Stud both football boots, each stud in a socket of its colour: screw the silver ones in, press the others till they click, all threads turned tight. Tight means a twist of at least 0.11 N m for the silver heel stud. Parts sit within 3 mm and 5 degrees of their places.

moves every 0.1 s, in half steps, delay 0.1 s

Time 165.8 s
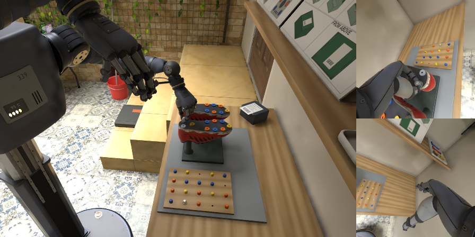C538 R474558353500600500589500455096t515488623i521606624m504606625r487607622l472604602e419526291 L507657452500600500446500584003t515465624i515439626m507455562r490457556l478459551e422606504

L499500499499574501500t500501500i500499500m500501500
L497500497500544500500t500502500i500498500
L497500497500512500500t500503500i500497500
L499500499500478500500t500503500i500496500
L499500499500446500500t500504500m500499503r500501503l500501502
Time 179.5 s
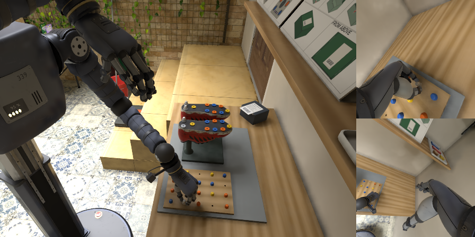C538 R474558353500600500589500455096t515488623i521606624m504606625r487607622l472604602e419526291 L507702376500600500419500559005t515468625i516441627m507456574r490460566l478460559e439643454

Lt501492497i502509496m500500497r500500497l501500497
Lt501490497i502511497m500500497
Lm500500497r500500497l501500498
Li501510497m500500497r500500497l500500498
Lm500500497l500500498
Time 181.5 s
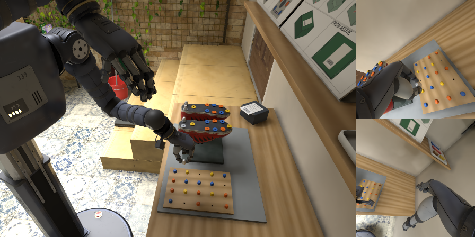C538 R474558353500600500589500455096t515488623i521606624m504606625r487607622l472604602e419526291 L507670403500600499400500493005t515468624i516442626m507456565r490458558l478459552e427645457

L498456565501464501500
L498456565501464501500e504498507
L498456565500464500500
L498456568500466500500
L498458568501466501500
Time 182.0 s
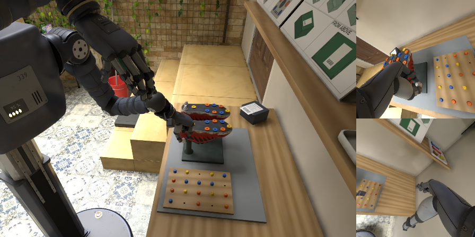C538 R474558353500600500589500455096t515488623i521606624m504606625r487607622l472604602e419526291 L506658421500600499408500460005t515468624i516442626m507456565r490458558l478459552e427645458

L498460568501464501500
L498464571501466501500
L498470568503470500500
L499486552501478499500
L499500533500486500500
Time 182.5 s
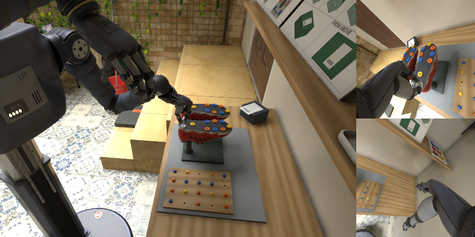C538 R474558353500600500589500455096t515488623i521606624m504606625r487607622l472604602e419526291 L506648440500600499425500434005t515468624i516442626m507456565r490458558l478459552e429644459

L499506516501492501500
hold
hold
L501500499500500500500
hold
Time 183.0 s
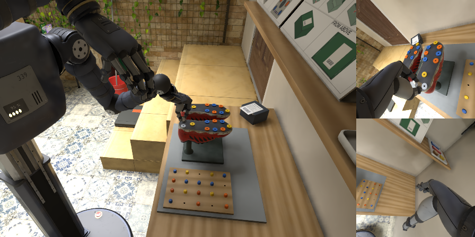C538 R474558353500600500589500455096t515488623i521606624m504606625r487607622l472604602e419526291 L506649443500600500428500431005t515468624i516442626m507456565r490458558l478459552e429644460

hold
hold
L501516499
L504530499t502490498r500499500e485502505
L503530500e486502506
L500522500
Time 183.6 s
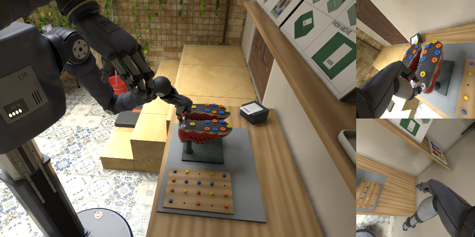C538 R474558353500600500589500455096t515488623i521606624m504606625r487607622l472604602e419526291 L507653443500600500428500431005t515468625i516442626m507456565r490458558l478459552e427644460

L500516500
L499512501
L499508501
hold
Li501508498
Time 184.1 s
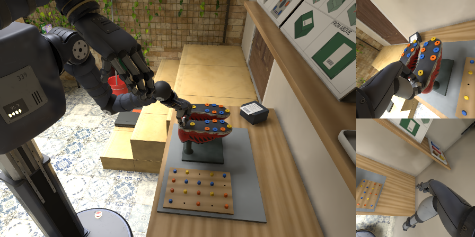C538 R474558353500600500589500455096t515488623i521606624m504606625r487607622l472604602e419526291 L507657443500600500428500431005t516469625i516443626m507456565r490458558l478459552e425644460

hold
L500500500500504500500t501487496i502510497
L501502499500526500500t501485495i502512496m500499499r500500499
L501502499500554500500t501485495l500499499
L501502499500580500500i502513496m500500498r500499499
L501502499500596500500t501486496e462448600
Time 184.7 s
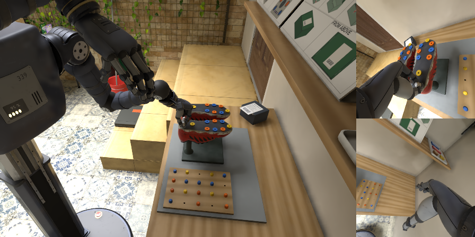C538 R474558352500600500589500455096t515488623i521606624m504606625r487607622l472604602e419526291 L507657443500600500416500446005t516468625i516443626m507455564r490458557l478459552e422643466

L501502499500604500500r499499499
L500502497500606500500i502513495
L500502497497604500500
L500502497497604500500e522422572
L499502499499604499500
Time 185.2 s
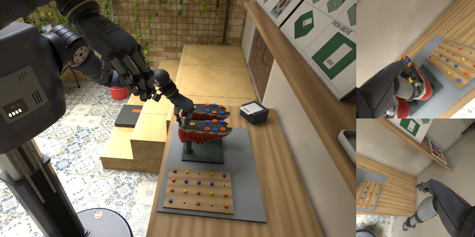C538 R474558353500600500589500455096t515488623i521606624m504606625r487607622l472604602e419526291 L507657442500600501407500538005t516468625i516443626m507455563r489457556l478458551e418625492

L497502497500604500500e556440534
L497502497500606500500
L497502497499606501500e579466501
L497502497499604501500
L497502497499606501500
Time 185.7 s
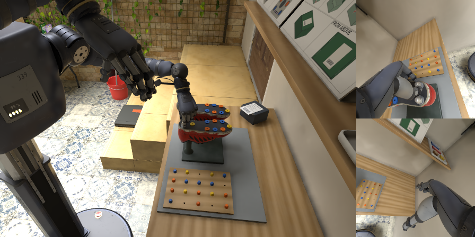C538 R474558353500600500589500455096t515488623i521606624m504606625r487607622l472604602e419526291 L506657442501600500480500598005t516469625i516443626m507455563r489457556l478458551e434609500

L497502500500606500500
L497500500500602500500
L497500500501588501500
L497500500501570501500e549494467
L497496500501540501500e532482487
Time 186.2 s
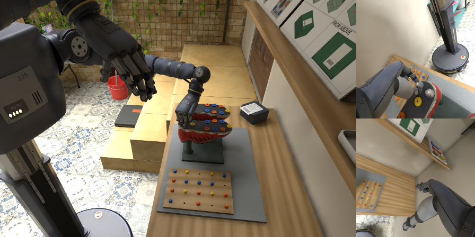C538 R474558353500600500589500455096t515488623i521606624m504606625r487607622l472604602e419526291 L506657442501600499567500574005t516469625i516443626m507455563r489457556l478458551e455607490

L497492500
L499492499
hold
hold
hold
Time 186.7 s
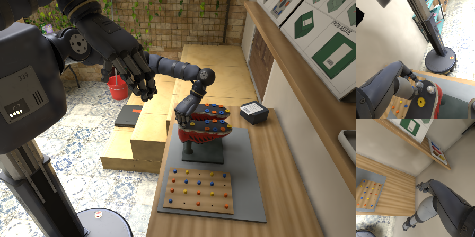C538 R474558353500600500589500455096t515488623i521606624m504606625r487607622l472604602e419526291 L506656442500600500579500562005t516469625i516443626m507455563r489457556l478458551e459605489

L501498501500498500500t500492498i501506498
L501502504500494500500t500499500i500499500
L501502504501488499500t500502500i500499500
L500502503501482499500t500504500i500499500
L501502501500466500500t500505500i499498499e481484523
L500502500500446500500t500505500i499493499m500500502r500501502l500501501
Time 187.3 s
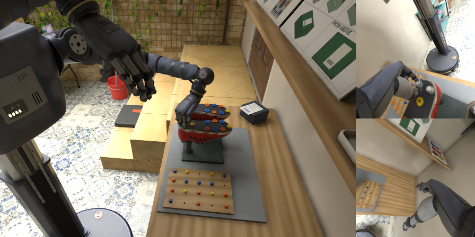C538 R474558352500600500589500455096t515488623i521606624m504606625r487607622l472604602e419526291 L506657442500600500573500568008t516470625i516440626m507455563r489457556l478458551e457604490

L499500501500428500500t499501500i499493499m500503504r500502506l501502505
L499500501499418499500m500501507r500501504l500501503
L499500499499416499500t499498500i500499500m499500504r501503504l501502503e438476543
L499500499500416500500i500501500m499500503r500501504l501502503e430506529
L499500499500414500500m500500502r500501504l501501503
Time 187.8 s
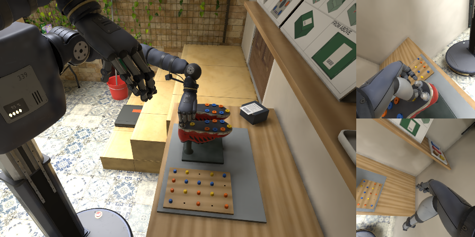C538 R474558353500600500589500455096t515488623i521606624m504606625r487607622l472604602e419526291 L506657443500600500515500599013t515473625i515432625m507457569r490459561l478460555e445596502

L500500500500410500500i500502500m500500502r500500502
L500500500499406499500m500500502r500500502l500500502e428530508
L499500499499406499500m500500502e428558491
L497500500500408500500m500500502e439568477
L500500500500404500500m500500502
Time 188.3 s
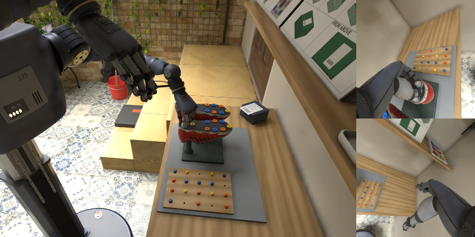C538 R474558353500600500589500455096t515488623i521606624m504606625r487607622l472604602e419526291 L506657443500600500436500577012t515472625i515434625m506458571r490460566l478461559e426604505

L501500499500400500500m500499502
L501500499500400500500
L501500499501400501500
L500502497501398501500
L500502497501400501500t500494499i500504500
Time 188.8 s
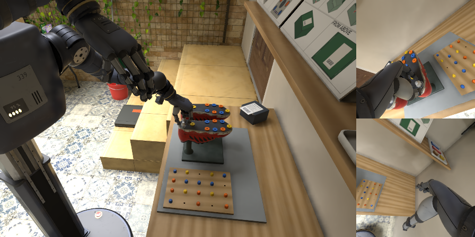C538 R474558353500600500589500455096t515488623i521606624m504606625r487607622l472604602e419526291 L506657443500600499400500495012t515472625i515434625m507457574r490460566l478462559e419625491

L500500497501416501500t500493499i500505500
L499500496501434501500i501505500
L499502496500462503500t501501500i501506500
Lt501501500i501505500
Lt501496499i501504498
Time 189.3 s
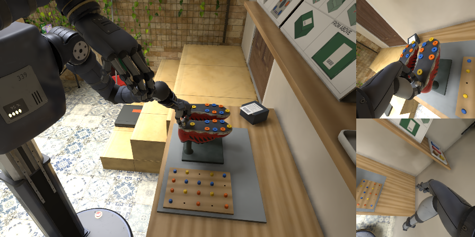C538 R474558352500600500589500455096t515488623i521606624m504606625r487607622l472604602e419526291 L506657442501600499426500433005t515468624i516439626m507457574r490460566l478462559e427639472

Lt501491498i501508497m500500498r500500498l501499498
L499500499t501488497i502511496m500500497r500500497
L499500499500504500500m500500497r500500497l501499497
L499500499500512500500i501512496m500500497r500500497
L500500500500534500500i501512496m500500497r500500497l501500498
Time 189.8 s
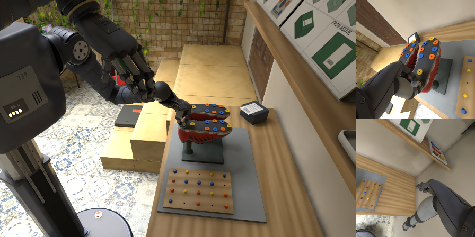C538 R474558353500600500589500455096t515488623i521606624m504606625r487607622l472604602e419526291 L506657443500600499426500433003t515466624i516440625m507457571r490460563l479460557e427639472

L500500500500556500500i501511496m500500497r500500497l500500498
L499500501500578500500
L500500500500594500500m500500497r500499497l500500498
L499500499500600500500e475416592
L497500500499602499500t500490497m500500497r500499497l500499498
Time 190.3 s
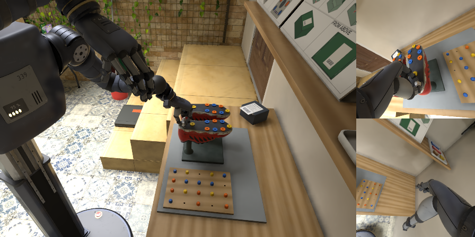C538 R474558353500600500589500455096t515488623i521606624m504606625r487607622l472604602e419526291 L506657443499600500401499485003t516466624i516440625m507456567r490460560l479460554e420628488

L499500499499600499500
L499500499500598500500t500491497m500499498r500499498l500499499e529408556
L500500500500596500500
L500500500497594500500e551442519
L500500500499596501500i502512496r499499499l500499499
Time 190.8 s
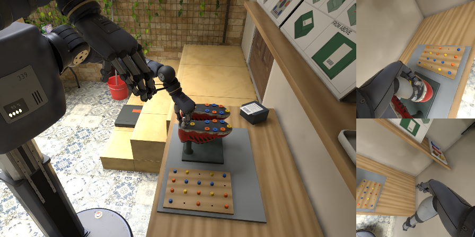C538 R474558353500600500589500455096t515488623i521606624m504606625r487607622l472604602e419526291 L506657442500600501430499571003t515466624i516440625m507455563r490458556l478459552e425603505

L499500499500600500500
L499500499499598499500
L500500500497592500500e572498472
L499500501500592500500e563530458
L497500500500594500500
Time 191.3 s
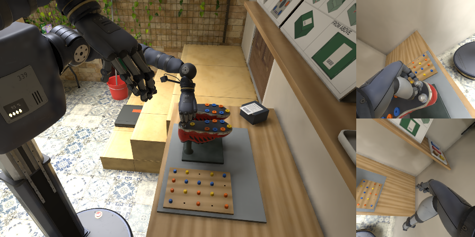C538 R474558353500600500589500455096t515488623i521606624m504606625r487607622l472604602e419526291 L506657442500600500512500599004t515466624i516440625m507455563r489457556l478458551e444596502

L499500499500590500500t500494498i501507498
L500500500500580500500t500499500i500501500
L500498500501558501500t500501500i500499500
Lt500502500i500497500
L497500500500490500500t500503500i500497500
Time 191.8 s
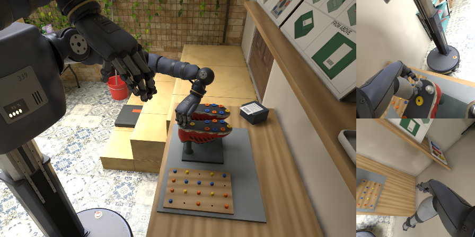C538 R474558353500600500589500455096t515488623i521606624m504606625r487607622l472604602e419526291 L506657442500600500577500564006t515467624i515439625m507455563r489457556l478458551e458604489

L499500501500458500500
L499500501500434500500
L499500501500420500500t500501500i500499500m500500502r500500503l501501503
L500498500501412499500t500502500m500503504r500501503l500501503
L500498497500410497500m500501507r500502507l501502506e430482544
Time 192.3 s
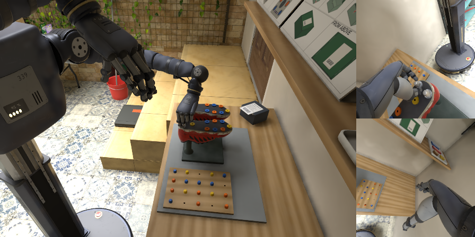C538 R474558353500600500589500455096t515488623i521606624m504606625r487607622l472604602e419526291 L506657443499600500544500590010t515470624i515436625m507455564r489458556l478458551e451601496

L500498497499410499500i499499500m500500504r500501504l500501503e420516528
L499500501500406500500m499500503l500500503
L499500501500400500500m499500502r500500502l500500502e417530511
L499500499499398499500e419556491
L499500499500400500500m500500502r500500502e430568477
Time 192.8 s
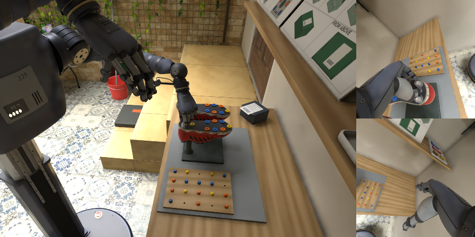C538 R474558353500600500589500455096t515488623i521606624m504606625r487607622l472604602e419526291 L506657443500600500458500591011t515472624i515434625m506457570r490459563l478460557e431603504

L499500499500400500500m500500502r500500502l501500501
L501500499500396500500m500500502
L501502499500396500500m500499502e483590431
L501500499501396501500l501501501
L500500497501394501500
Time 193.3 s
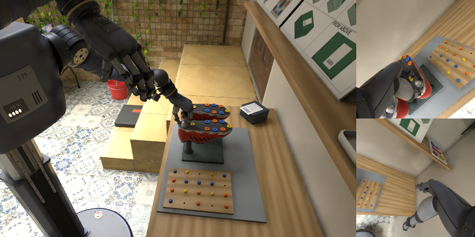C538 R474558353500600500589500455096t515488623i521606624m504606625r487607622l472604602e419526291 L506657443500600499402501518012t515472624i515434626m506457573r490459565l478460559e417623494

L501500496501394501500i500502500
L500502494501406501500t501496500i501506500r500500501
L499502496501422501500
L499500496501450501500t500496500i501506500
L500500497500480503500t500497500i501506500
